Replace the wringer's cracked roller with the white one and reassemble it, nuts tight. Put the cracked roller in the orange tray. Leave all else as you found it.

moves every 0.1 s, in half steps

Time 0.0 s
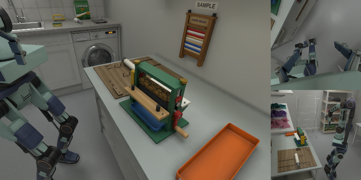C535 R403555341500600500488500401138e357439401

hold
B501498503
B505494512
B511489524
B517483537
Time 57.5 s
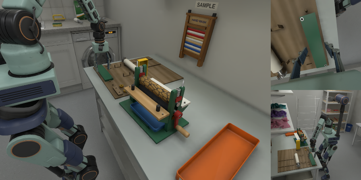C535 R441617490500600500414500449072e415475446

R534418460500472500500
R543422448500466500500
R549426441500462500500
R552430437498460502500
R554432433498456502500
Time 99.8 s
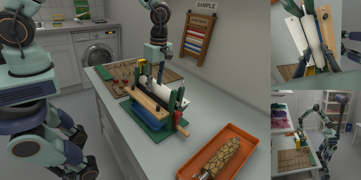C535 R520589387501600500418500442042e455461399

hold
R498498500500500500519
hold
R498500500
hold
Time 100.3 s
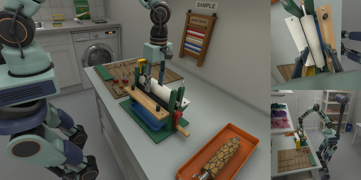C535 R520589387501600500418501442062e455460399

R500498500
R500472500
R500446500
R500428500
R500422500
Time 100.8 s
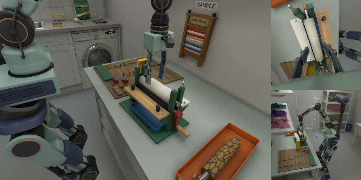C535 R520576387501600500418501442062e450456397

R500418500
R498420502500500500476
R485432515
R470446528
R449468551
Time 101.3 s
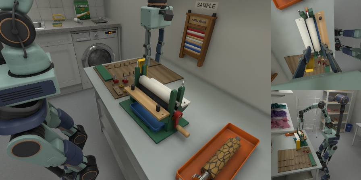C535 R516558391501600500418501442037e438449395

R438486567
R436502577498494502500
R438514581500486502500
R443526583500474502500
R448532581500460500500
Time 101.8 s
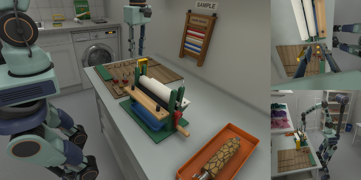C535 R499561413501600499428500431038e426445396

R454540582500450500500
R458544580502446502500
R460552580502440502500
R464556578500438500500
R470558574500438500500
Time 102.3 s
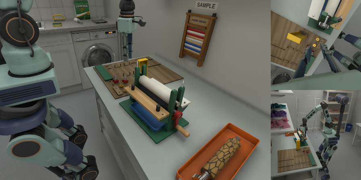C535 R488575435501600499475499403038e428448403

R474564573502436500500
R478570571502436500500
R482572565502440500500
R485580559502444502500
R489584551502450500500
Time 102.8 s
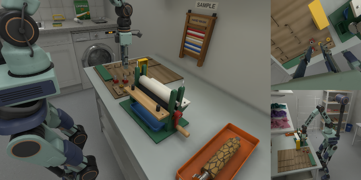C535 R483596453500600499531499405038e437457416

R494578538502460500500
R497564524502470500500
R499542510502482500500
R500522502
R500506500502498498500
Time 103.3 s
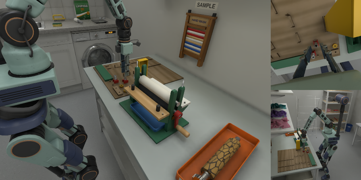C535 R483608458500600500549500413038e445466423

hold
hold
hold
R500514500
R502530500498502502500
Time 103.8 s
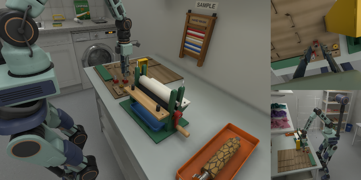C535 R482610457500600500550500413038e445467424

R502542500
R500544500500502500500
R500536500
R500526500
R500514500
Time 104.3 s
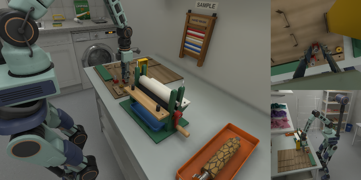C535 R483620458500600500549500413038e449474428

hold
hold
R500500500500500500479
hold
hold
hold
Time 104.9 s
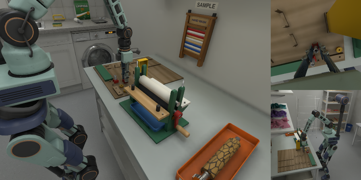C535 R483620457500600500549500413025e450474428

hold
hold
hold
R500498500500500500490
hold
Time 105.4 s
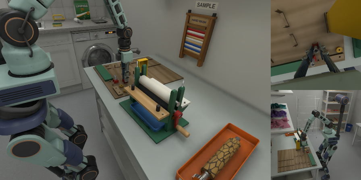C535 R483620458500600500549500413024e450474428

R500500500
hold
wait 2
R500486500
R500468500
R502438496
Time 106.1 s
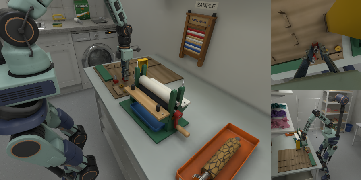C535 R483615457500600500549500413024e448472427

R504412492500498500500
R511398483
R518400471
R524404459498498502500
R529410449498496502500
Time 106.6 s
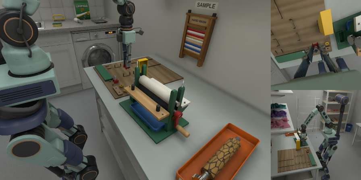C535 R486591451500600500550500413024e439457413

R537416440500496500500
R542426432
R544434426500498500500
R546442424498496502500
R548448421
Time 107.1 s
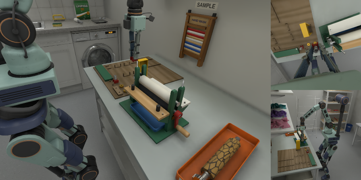C535 R498569430499600500553500415024e435449399

R551452417498498500500
R551458415500496500500
R553462413
R555468411500498500500
R555470411498498498500
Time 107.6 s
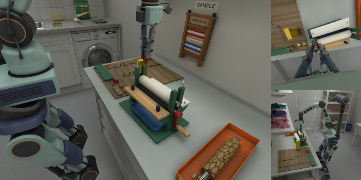C535 R512559406499600500555501416024e437448390

R555474409498496498500
R555476409
R555482409500498500500
R555486407
R555490407498498500500
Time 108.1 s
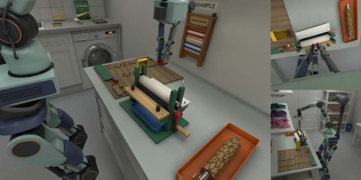C535 R527553381499600500557501418024e445451383

R557494407e545526482
R553506413
R546518422500500498500
R531532448
R515542477
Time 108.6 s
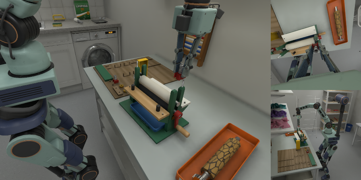C535 R538558361499600500557501418024e457459377

R504540494
R500532500
R500518500
hold
hold
R498500500
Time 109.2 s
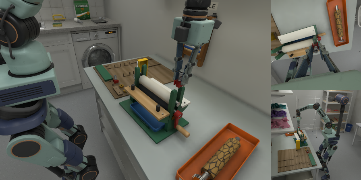C535 R539564361500600500557500418024e459460377

hold
R500502500
R500506500500498500500
R500512502
R500514500
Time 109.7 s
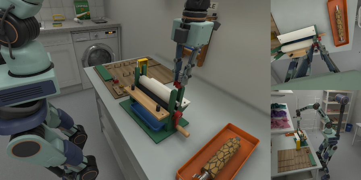C535 R538565361500600500558500419024e459461377

R500514500
R500512500
R500510500
R500506500
hold
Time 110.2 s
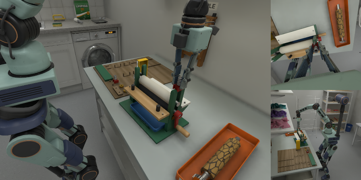C535 R538568361499600500558500419024e460462377

hold
R500518500
R500536500
R500544500
R500542502
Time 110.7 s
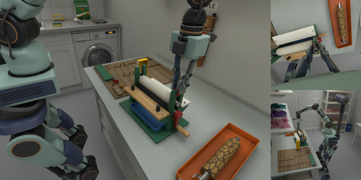C535 R539575361499600500558500419024e463464377

R500536502
R500530500
R500516500
hold
hold
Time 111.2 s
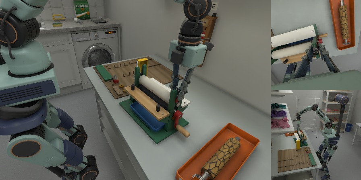C535 R538581361500600500558500419024e465466377

R500504500500500502514
hold
hold
hold
R500488500
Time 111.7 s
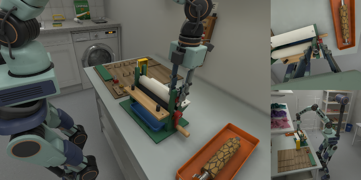C535 R538581361499600500558500419038e465466377

R500468500
R500450500
R500442500
R500442500
R500442500
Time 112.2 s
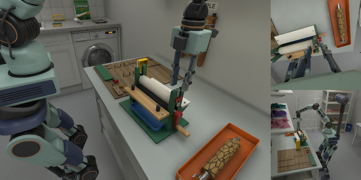C535 R539569361499600500558500419038e461462377

R486458507
R465480518
R440500533500502500500
R421514548
R413522557500502500500
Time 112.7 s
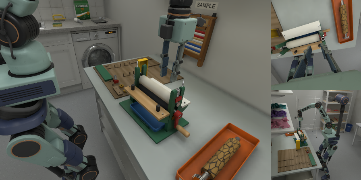C535 R527564368500600500557500418038e450454379

R413528561
R414530565500502502500
R418532570500504502500
R422534572
R426536574500502500500
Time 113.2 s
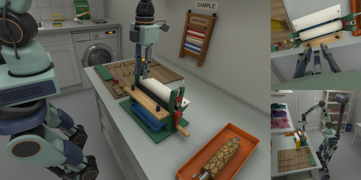C535 R504573387500600499555499417038e436447384

R428538576502504500500
R432536578
R436538581502502502500
R439540585500502502500
R443540585500504500500
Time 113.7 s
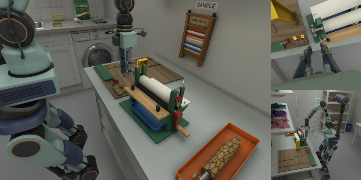C535 R486583409500600499553500415038e432446392

R445540587
R449542591502502500500
R453542592502502502500
R461542592502502500500
R465544594502502500500
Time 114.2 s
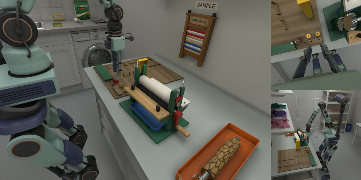C535 R473595434500600500551499414038e434451406

R469546596502502500500
R473548593
R482544577
R489536555
R496524530
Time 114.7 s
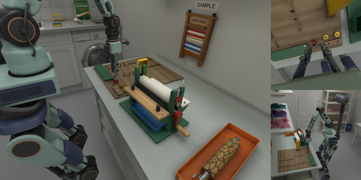C535 R467607456500600500550500414038e436461424

R499510510
hold
hold
hold
hold
hold
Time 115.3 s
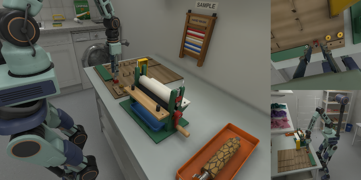C535 R467608457500600500550500413038e436462425

R502500498
hold
hold
hold
R500516502500502500500
R500530502
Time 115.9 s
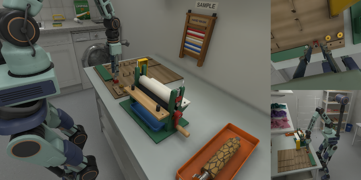C535 R467610457500600500550500413038e437463425

R500540502
R500542500
R500536500
R500526500
R500514500
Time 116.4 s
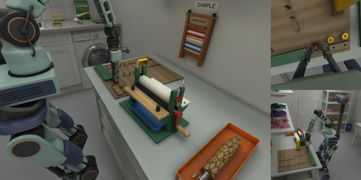C535 R467619457500600500549500413038e441470430

hold
hold
R500500500500500500479
R500500500
hold
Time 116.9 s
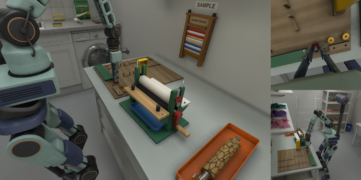C535 R467620457500600500549500413025e442470430

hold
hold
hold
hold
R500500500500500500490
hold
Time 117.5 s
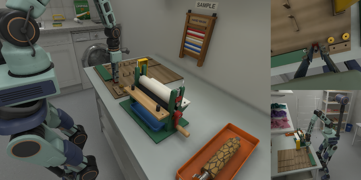C535 R467620457500600500549500413024e442470430

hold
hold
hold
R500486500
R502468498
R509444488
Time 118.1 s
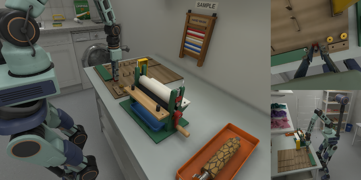C535 R467615457500600500549500413024e440468429

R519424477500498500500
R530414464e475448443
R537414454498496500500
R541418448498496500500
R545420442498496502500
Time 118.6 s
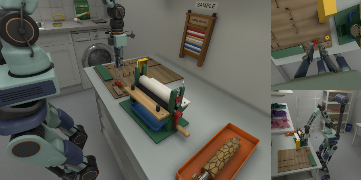C535 R476592445501600501552500415016e434454413

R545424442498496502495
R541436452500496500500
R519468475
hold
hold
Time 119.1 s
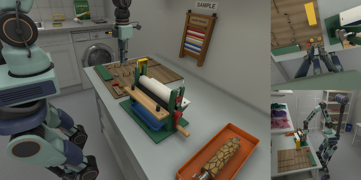C535 R483582437500600501554501416017e431449403

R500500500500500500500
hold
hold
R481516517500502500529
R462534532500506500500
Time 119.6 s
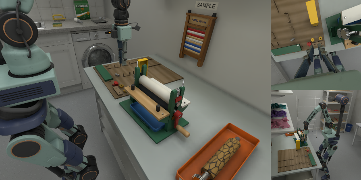C535 R480584439500600501553501415023e431449403

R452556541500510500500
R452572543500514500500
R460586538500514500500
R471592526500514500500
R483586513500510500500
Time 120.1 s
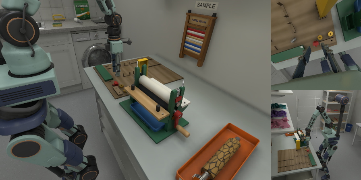C535 R470605449500600500542500409046e436458418

R492572508500506500500
R496548504
R500524502502502500500
R500508500
hold
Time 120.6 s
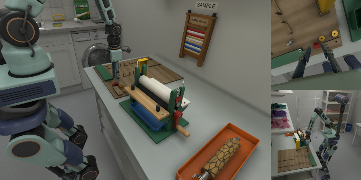C535 R469615450500600500540501408046e441465425

hold
hold
R500510496500504498500
R498520492498506498500
R498524494498504500500
R500522498
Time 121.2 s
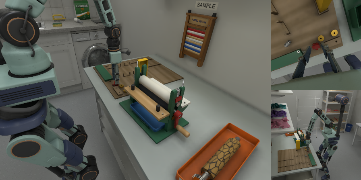C535 R469618449500600500537500407046e442467427

R500514500
hold
hold
R500500500500500500478
hold
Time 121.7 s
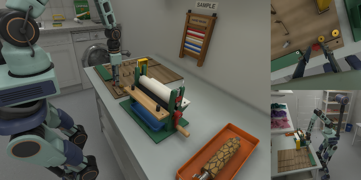C535 R469620449500600500537500407044e443469427

hold
hold
hold
hold
hold
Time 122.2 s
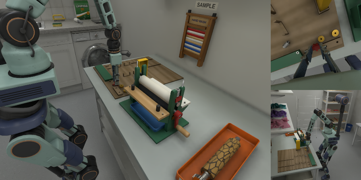C535 R469620449500600500537500407031e443469427

R500500500500500500490
hold
hold
hold
hold
R500480500
